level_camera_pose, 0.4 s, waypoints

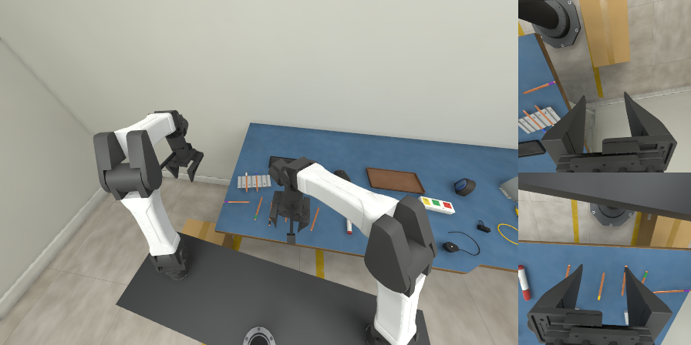R 98 588 228, 3 100 -5, -97 4 22, 75. L -308 566 426, -3 100 -2, -97 -2 25, 67. Camera 701, 0 78 63, 100 0 0
R524647307503600495403504522075 L423641357497600498403498525067

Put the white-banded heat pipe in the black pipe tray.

R535645304502600495402503521075 L434643358498600505402497518049
